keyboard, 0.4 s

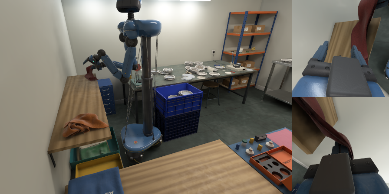R -646 490 1787, -94 21 -27, -23 -97 1, 8. L -590 403 1585, -77 57 29, 64 68 36, 76. Base. Camera 1676, -1 44 90, 100 2 0

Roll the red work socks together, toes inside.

R> r15 s10 k13 e3 l5 x7 L> d6 r5 s13 k6 e8 j6 z6
